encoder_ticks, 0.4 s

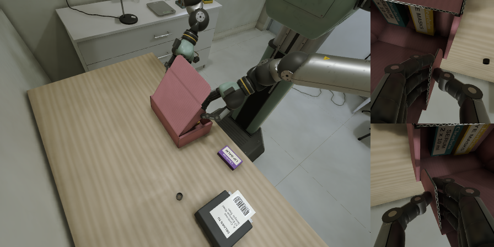R joints 89 56 -117 128 -23 -48 44, 551 -154 146, 70 23 -68, -9 97 23, 0, tips 0 -8 143, 23 6 147, 0 7 146, -23 7 146. L joints 86 40 -111 122 -31 -50 51, 562 53 148, 68 -30 -67, 19 95 -23, 0, tips 0 8 143, 23 -6 147, 0 -6 146, -23 -6 146. Torso joints 772. Base. Camera 880 279 625, -41 -39 -82, -78 62 10
3065,2680,712,3503,1782,1501,2545,0,0,-8,143,23,6,147,0,7,146,-23,7,146,3028,2505,785,3437,1699,1477,2625,0,0,8,143,23,-6,147,0,-6,146,-23,-6,146,772,0,0,2048

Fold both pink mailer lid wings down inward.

2852,2746,678,3489,2330,1559,1988,0,0,19,127,23,-9,139,0,-10,138,-23,-9,138,2891,2569,665,3438,2311,1490,2044,0,0,-18,126,23,8,140,0,10,138,-23,9,138,773,0,0,2048
